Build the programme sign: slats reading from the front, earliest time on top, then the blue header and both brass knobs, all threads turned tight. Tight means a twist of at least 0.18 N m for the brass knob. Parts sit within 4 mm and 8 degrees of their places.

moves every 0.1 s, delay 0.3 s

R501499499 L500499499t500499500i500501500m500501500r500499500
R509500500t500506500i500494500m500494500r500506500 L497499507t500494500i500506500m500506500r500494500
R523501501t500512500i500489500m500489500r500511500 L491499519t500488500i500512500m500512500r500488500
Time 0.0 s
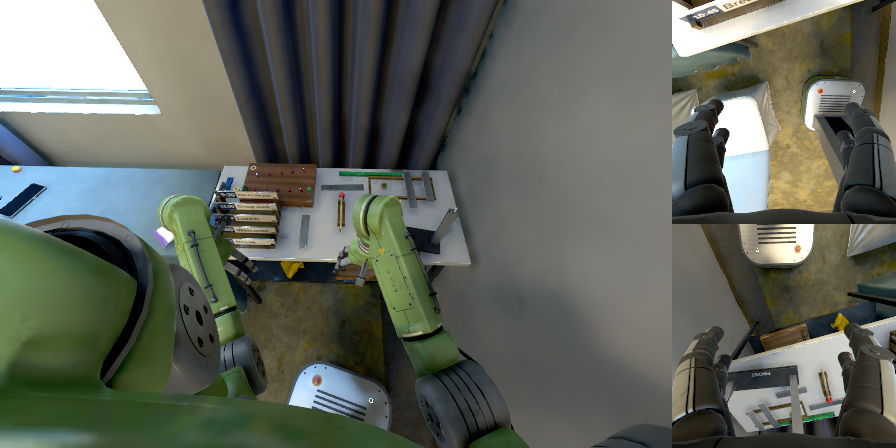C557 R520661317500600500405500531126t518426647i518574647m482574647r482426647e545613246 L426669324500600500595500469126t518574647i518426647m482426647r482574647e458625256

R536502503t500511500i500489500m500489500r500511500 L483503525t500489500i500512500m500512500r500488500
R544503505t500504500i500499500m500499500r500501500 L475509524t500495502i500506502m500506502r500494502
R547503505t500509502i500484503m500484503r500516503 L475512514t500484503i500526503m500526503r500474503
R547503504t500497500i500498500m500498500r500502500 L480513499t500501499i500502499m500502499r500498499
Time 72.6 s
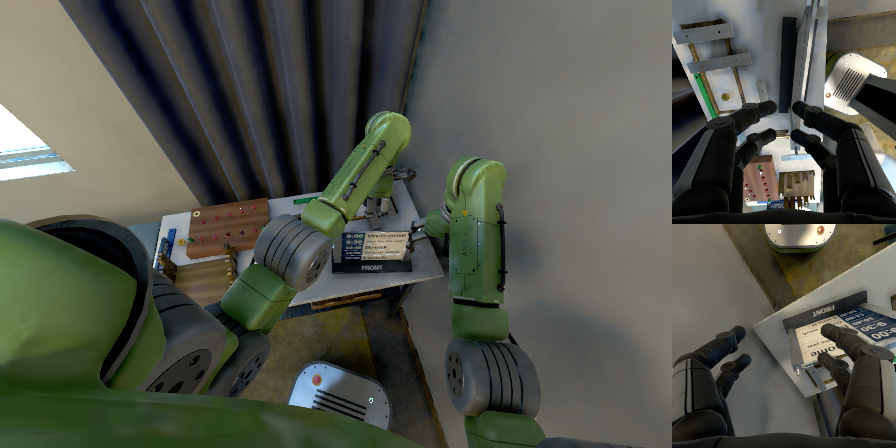C556 R561649330499600502405499531081t518451647i518548647m482548647r482452647e552607257 L526649362499600501505501400016t519516647i518484647m482484647r482516647e482593300

B538547560
B535543556
B530536549
B523528539
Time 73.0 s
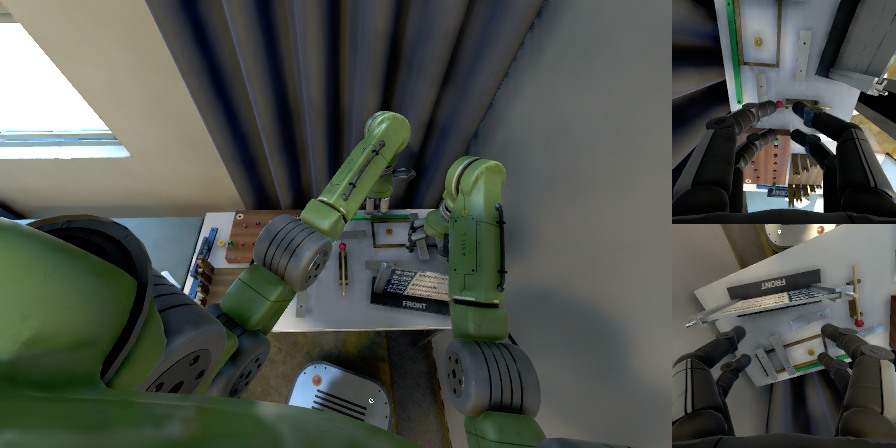C557 R562649327500600500405500530081t518451647i518548647m482548647r482452647e554606251 L527650360500600500506500400016t519516647i518484647m482484647r482516647e484593294

B516520527
B508510512
hold
hold
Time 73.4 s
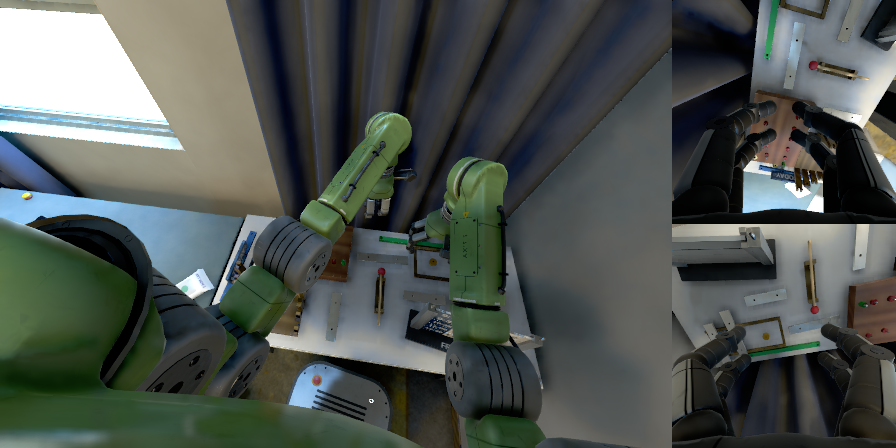C557 R563649327500600500405500531081t518451647i518548647m482548647r482452647e556606251 L528649359500600500505500400016t519516647i518484647m482484647r482516647e485593294

hold
hold
hold
hold
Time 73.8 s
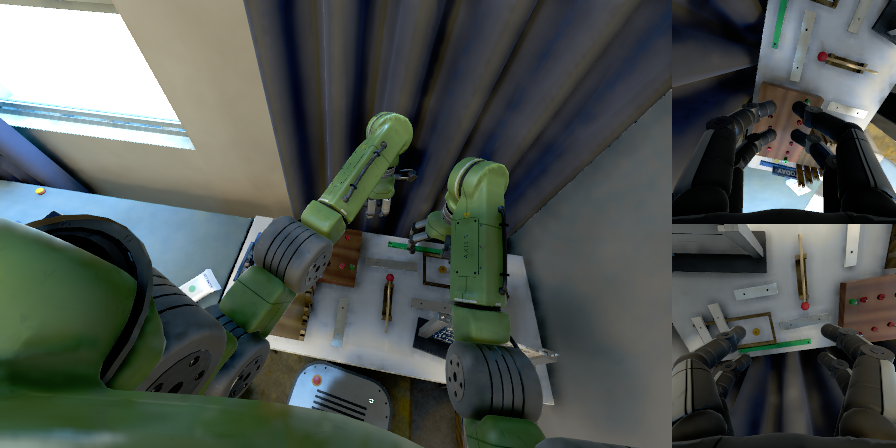C557 R563649327500600501405500531081t518451647i518548647m482548647r482452647e555606252 L528649359500600500505500400016t519516647i518484647m482484647r482516647e485593295

hold
L499498498500500500500
hold
R501499497t500502500i500499500m500499500r500501500
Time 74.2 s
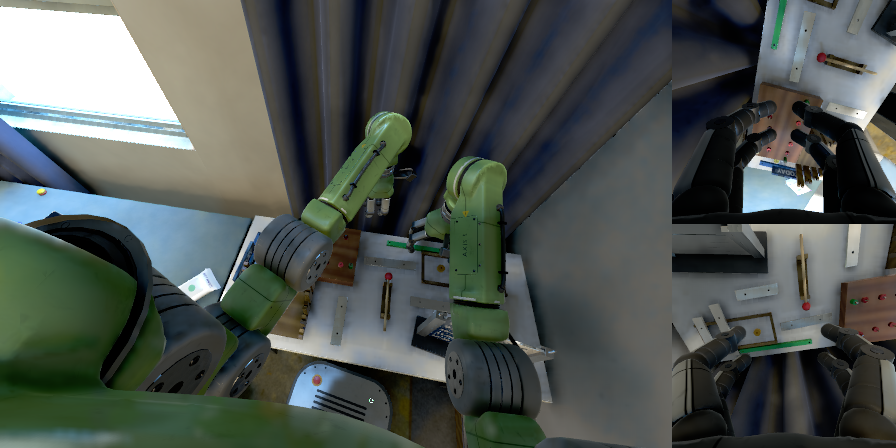C557 R562649328500600501405500531081t518451647i518548647m482548647r482452647e555606253 L527649360500600500505500400016t519516647i518484647m482484647r482516647e484593296

R504505500500489500500t500508500i500493500m500493500r500507500
R509513504500474500500t500513500i500488500m500488500r500512500
R511518506500465500500t500510500i500488500m500488500r500512500
R512519506500463500500t500510500i500488500m500488500r500512500
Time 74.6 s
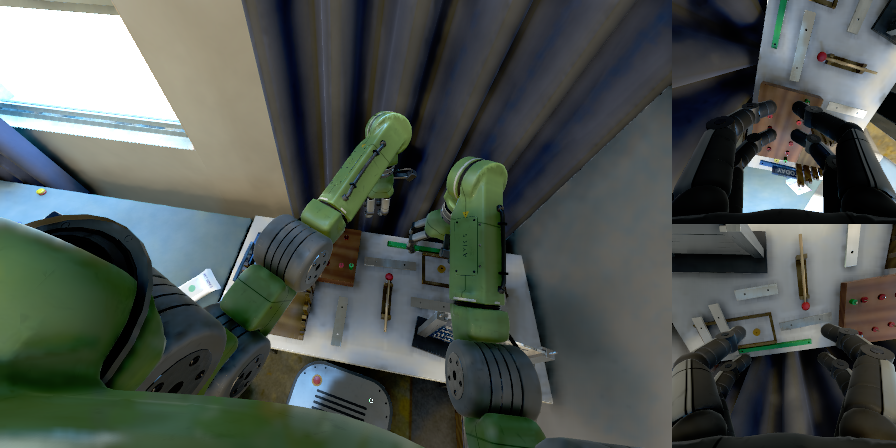C557 R562649328500600501405500531081t518451647i518548647m482548647r482452647e554607253 L527649360500600500505500400016t519516647i518484647m482484647r482516647e484593296

R512518506501463500500t500511500i500488500m500488500r500512500
R512518504501463500500t500512500i500488500m500488500r500512500
R512517504501463499500t500512500i500488500m500488500r500512500
R512518504500463499500t500506500i500494500m500494500r500506500
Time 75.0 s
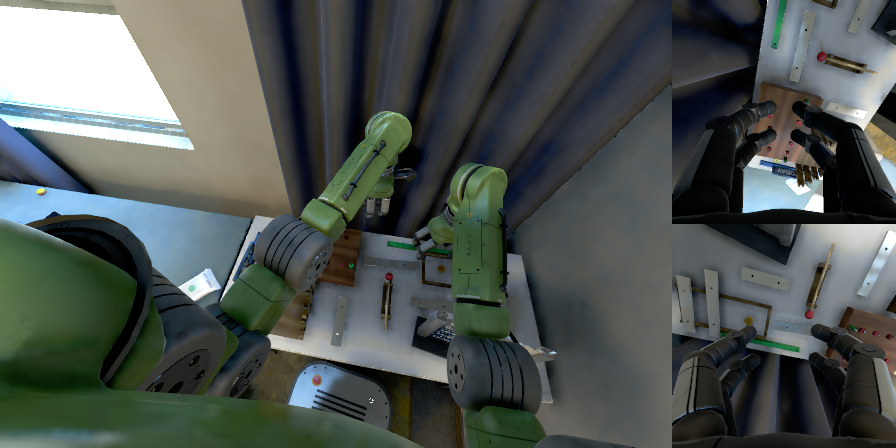C557 R567656330499600500401499484056t518464647i518536647m482536647r482464647e556607255 L527649360500600500505500400016t519516647i518484647m482484647r482516647e485593296

R512518505500462500500t500512496i500483495m500483495r500517495
R512518506501463500500t500503500i500497500m500497500r500503500
R513518506501463499500t500506498i500491497m500491497r500509497e505499507
R512518505501463499500t500517494i500477490m500477490r500523490e505498508
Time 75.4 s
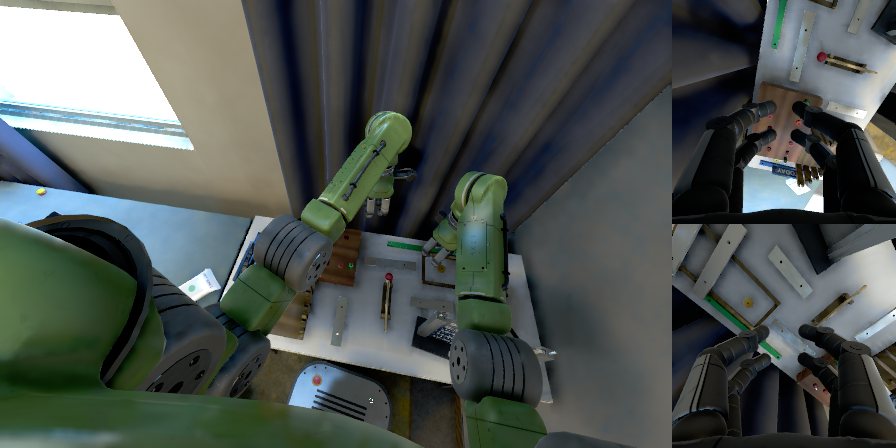C557 R572664333499600500425499434029t518478647i518523647m482523647r482477647e558608257 L527649360500600500505500400016t519516647i518484647m482484647r482516647e484593296

R512518504501463500500t500499501i500502501m500502501r500498501e505500508
R512518504501463500500e506501509
R512517505501463500500e506501510
R512518505501463499500m500506502r500494502e506500511
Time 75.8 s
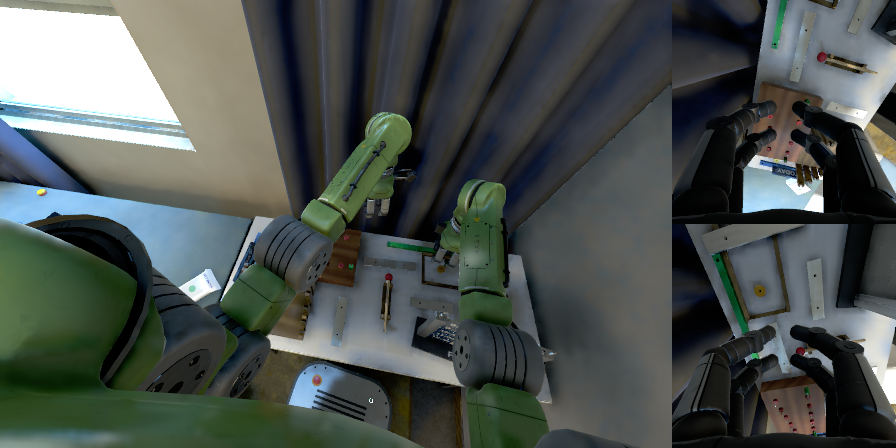C557 R578673335500600499471499404007t518487644i518510643m482510643r482489643e560609260 L527650360500600500505500400016t519516647i518484647m482484647r482516647e484593296

R512518505501463499500i500502501
R512518505501463500500
R511518505500462500500
R511517505501463499500e507506511
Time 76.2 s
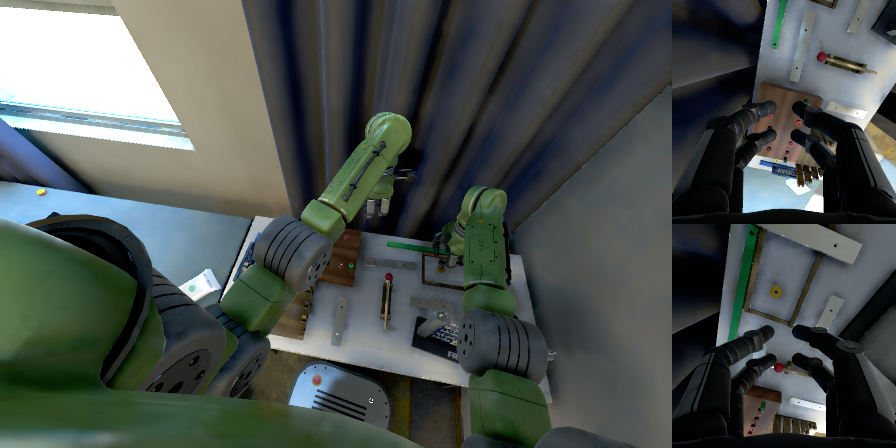C557 R584681338500600500526500404019t518482646i518517646m482517646r482483646e563608264 L527650360500600500505500400016t519516647i518484647m482484647r482516647e484593296

R510517504501463499500
R509517503501463500500
R508518503501469500500
R508522502500478500500
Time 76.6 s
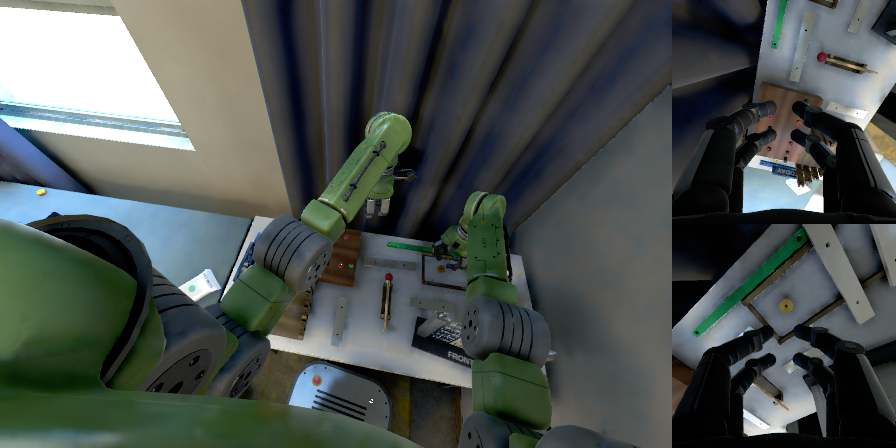C557 R589689341500600500574500433020t518482647i518518647m482518646r482482646e566608269 L527649360500600500505500400016t519516647i518484647m482484647r482516647e484593296

R506525502500488500500
R504526502
R501519500
R500507499501500499500
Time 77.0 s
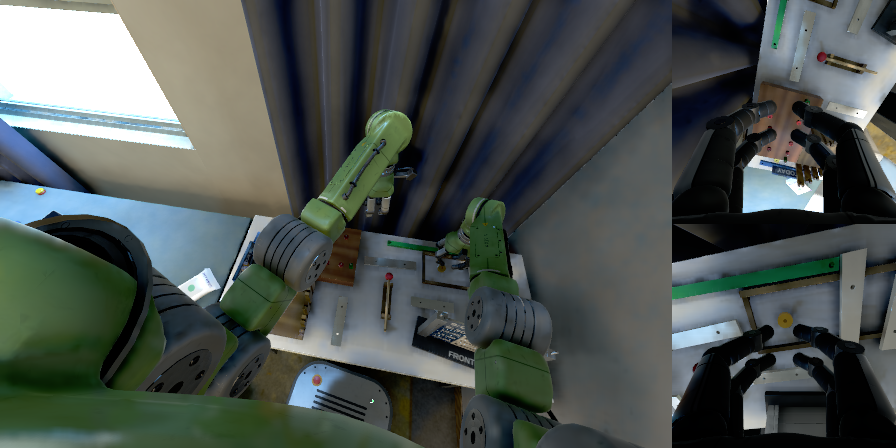C557 R593697342499600499596500472020t518482647i518518647m482518646r482482646e568609273 L527648360500600500505500400016t519516647i518484647m482484647r482516647e484592296

hold
hold
hold
hold
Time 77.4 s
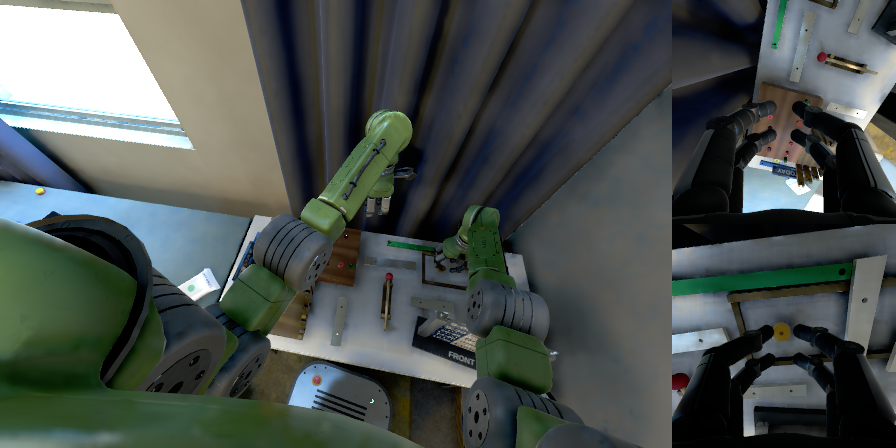C557 R594705343500600499597500476020t518482647i518518647m482518646r482482646e570611276 L527648360500600500505500400016t519516647i518484647m482484647r482516647e484592295

hold
R498499499
R498498499
hold
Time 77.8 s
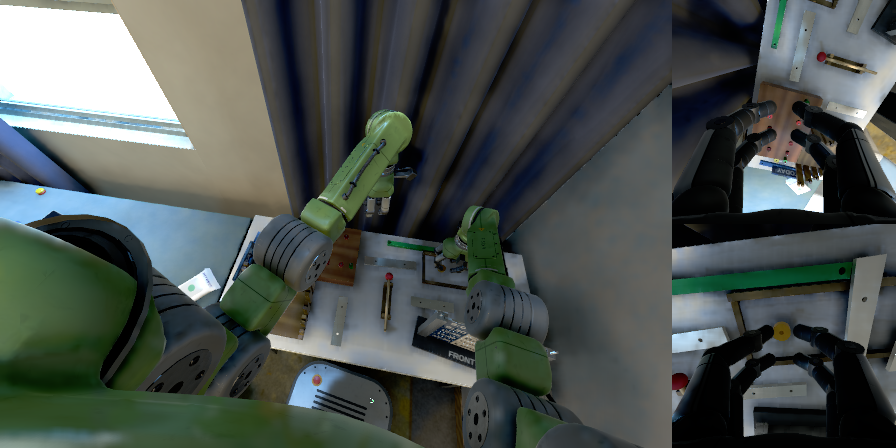C557 R594705343500600500597500476020t518482647i518518647m482518646r482482646e570611276 L527648360500600500505500400016t519516647i518484647m482484647r482516647e484592296

hold
hold
R499508500
R498517501
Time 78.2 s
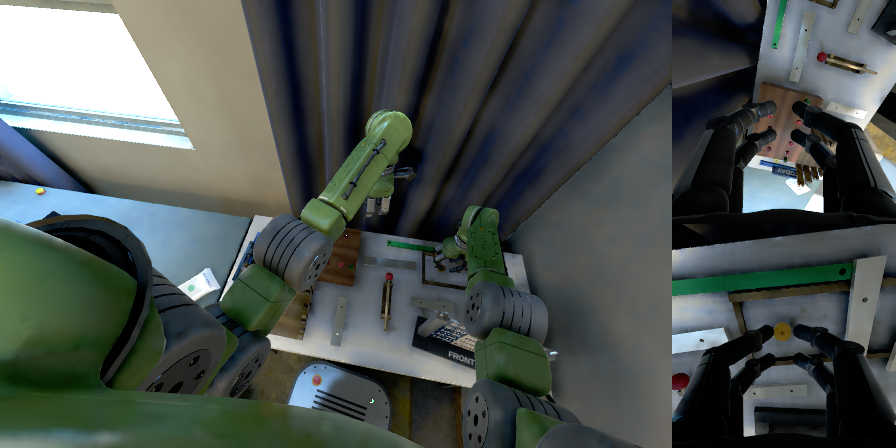C557 R594705343500600500597500476020t518482647i518518647m482518646r482482646e569611276 L527648360500600500505500400016t519516647i518484647m482484647r482516647e484592296

R498518501
R499515500
R499512499
R499510498
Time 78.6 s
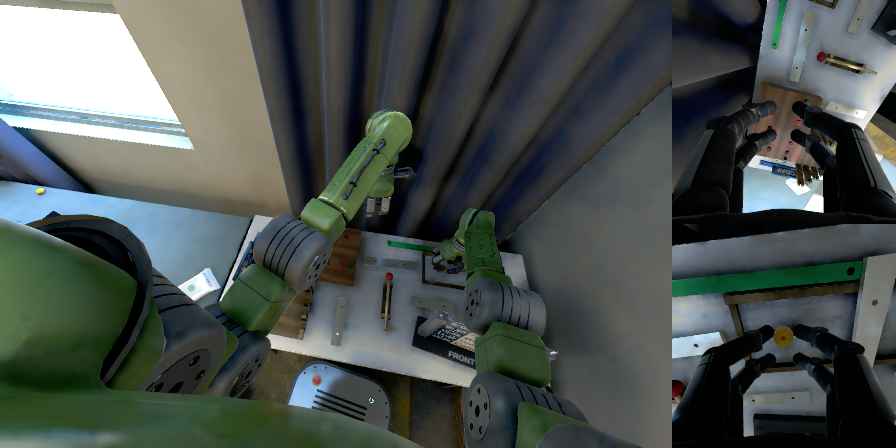C557 R593710343500600500597500476020t518482647i518518647m482518646r482482646e570612278 L527648360500600500505500400016t519516647i518484647m482484647r482516647e484592296

R499505498501500500500
R499501498
hold
Rt500503500i500497500m500498500r500502500
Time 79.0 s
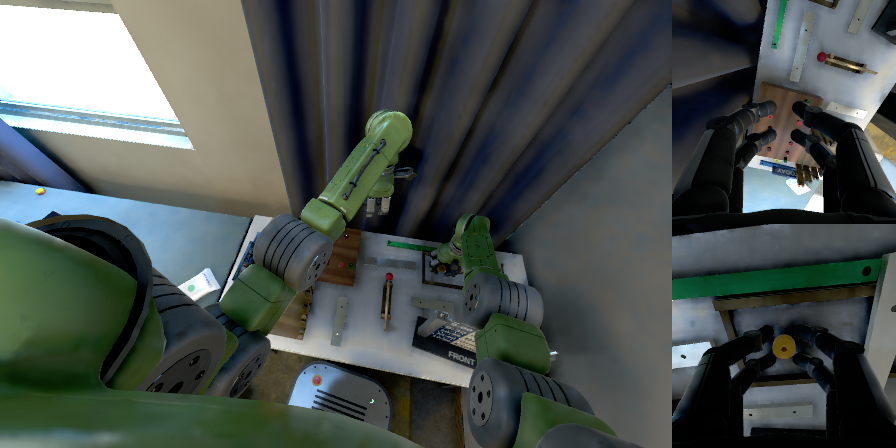C557 R593715343500600500597500476020t518482647i518518647m482518646r482482646e571613280 L527648360500600500505500400016t519516647i518484647m482484647r482516647e484592296

Rt500505500i500495500m500496500r500504500
Rt500505500i500495500
Rt500505500i500495500m500496500r500504500
Rt500505500i500495500m500496500r500504500
Rt500505500i500495500m500496500r500504500
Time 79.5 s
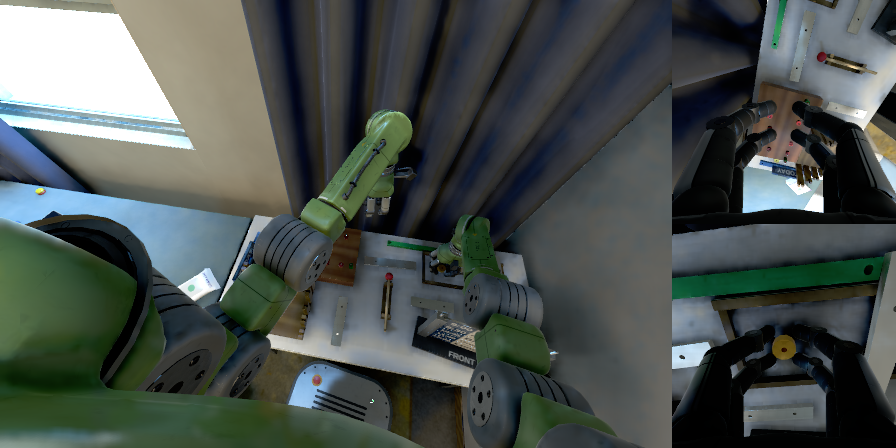C557 R593715343500600500597500476015t518484647i518516647m482517646r482483646e571613280 L527648360500600500505500400016t519516647i518484647m482484647r482516647e484592296

Rt500505500i500495500m500496500r500504500
Rt500505500i500495500m500496500r500504500
Rt500504500i500495500m500495500r500504500
Rm500495500r500504500
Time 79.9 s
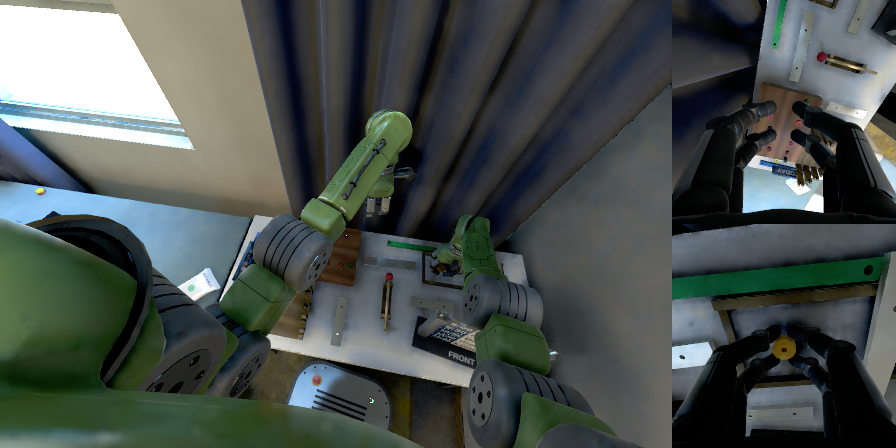C557 R593715343500600500597500476004t518491647i518510647m482512646r482488646e571613280 L527648360500600500505500400016t519516647i518484647m482484647r482516647e484592296

Rm500495500r500505500
Rt500508496i500488494m500490495r500510495
Rt500522487i500469480m500472482r500528482
Rt500533476i500456463m500459465r500541466
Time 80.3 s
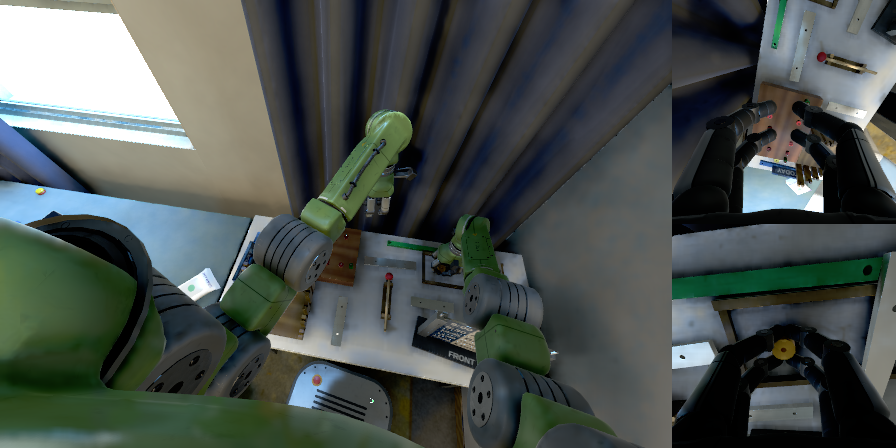C557 R593715343500600500597500475000t518494647i518507648m482508647r482492647e571613280 L527648360500600500505500400016t519516647i518484647m482484647r482516647e484592296

Rt500535474i500453459m500457462r500543463
Ri500456461m500459464r500541465
hold
hold
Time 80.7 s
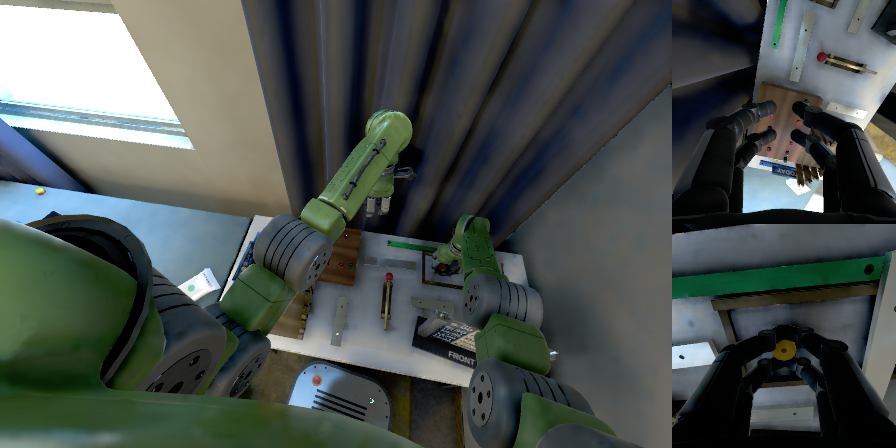C557 R593716343500600500597500475000t519497646i518504645m482503644r482497644e571613280 L527648360500600500505500400016t519516647i518484647m482484647r482516647e484592296

hold
hold
hold
hold
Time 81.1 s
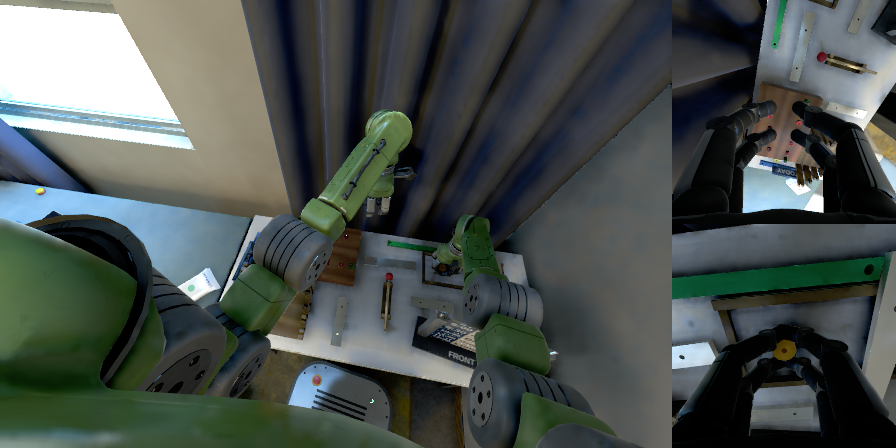C557 R593716343500600500597500476000t519498645i518504645m482503644r482497644e571613280 L527648360500600500505500400016t519516647i518484647m482484647r482516647e484592296

R499486498 L480506497500493500500t500503500i500496500m500497500r500503500
R499474498 L461513495500486500500
R499471498e497498490 L450516493500483500500t500503500i500497500m500497500e474517484
R498475498e498499494 L448516493501482500500e475521484
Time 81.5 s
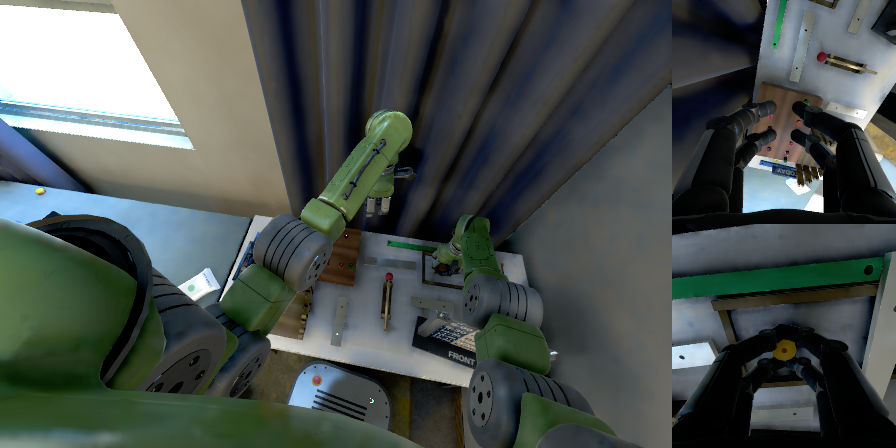C557 R593715343500600500597500476000t520498645i518504646m482503644r482497644e571613280 L527648360500600500506500400016t519516647i518484647m482484647r482516647e484592296

R499485499 L448517493500482500500
L449518494500482500500
L449518495500482501500
L449518495500481501500
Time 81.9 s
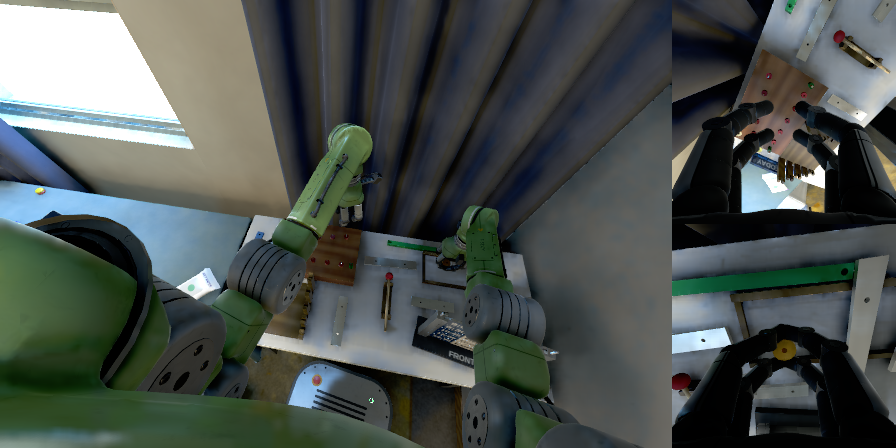C557 R593704343500600501597500475000t520498645i518504646m482503644r482497644e569613275 L506655358500600501532501405023t519519647i518481647m482481647r482519647e474599289

L450517494500481500500
Rt498531477i500454460 L449517492500482500500
Ri500454459 L449517492500482501500
L449517493500482501500
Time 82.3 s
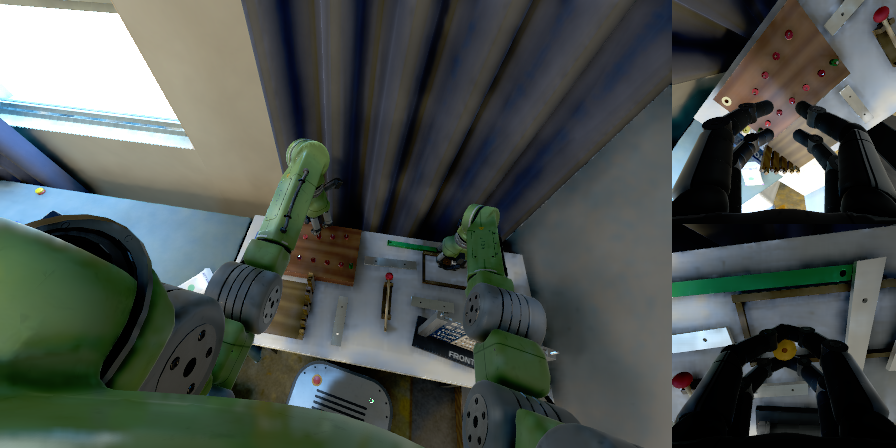C557 R593704343500600500597500475000t520499645i518505646m482503644r482497644e569612275 L483663356500600500557500418023t519519647i518481647m482481647r482519647e465603281

L449517494500482501500
L449517494500482501500
L450517494500482501500
Rt499528478i500452457 L450517494501482501500
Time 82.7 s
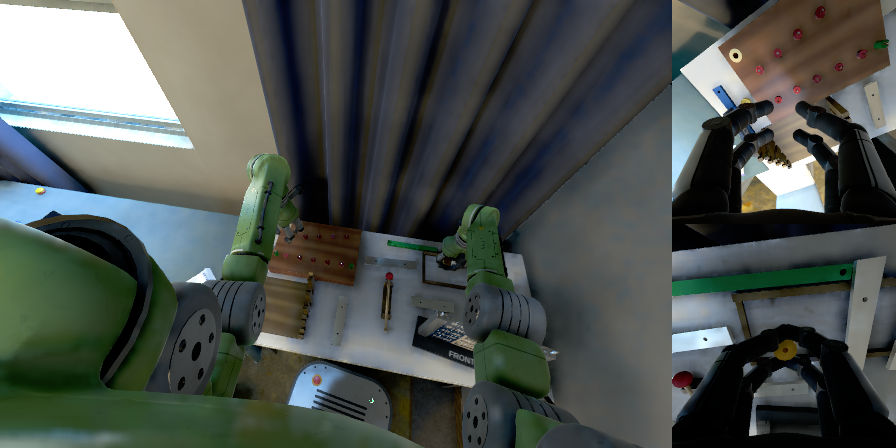C557 R594704343500600500597500476000t520501644i518506647m482503644r482497644e570612275 L461671353500600500577500436023t519519647i518481647m482481647r482519647e459606276

L450518494501481501500
L451521494500482500500
Rt498528479 L459530495500485500500
L469538496500489501500
